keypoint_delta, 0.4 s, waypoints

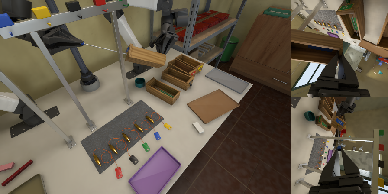R -254 226 490, 94 34 -6, 34 -94 8, 10. L 68 348 563, -7 55 -83, 92 36 16, 7. Camera 1301, -1 74 67, 100 2 0

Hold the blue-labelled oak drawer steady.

R592537516501496500498504499 L500500500493498499505503501
